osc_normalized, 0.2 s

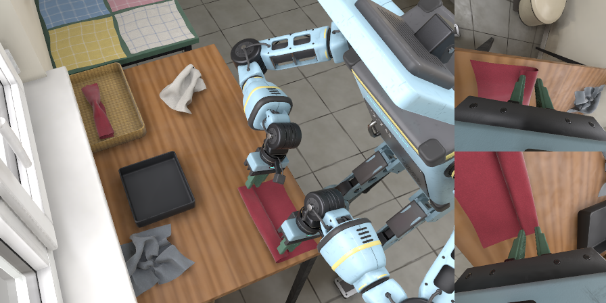R 452 -109 52, 36 0 -93, 93 -1 36, 20. L 454 105 51, 36 0 -93, 93 -1 36, 21. Base. Camera 771 449 1148, -22 -52 -83, -92 39 0

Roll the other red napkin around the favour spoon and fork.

[0.076, 0.000, -0.001, -0.003, 0.165, 0.000, 0.64, 0.076, -0.004, 0.004, -0.007, 0.166, 0.000, 0.61, 0.000, 0.000, 0.000]
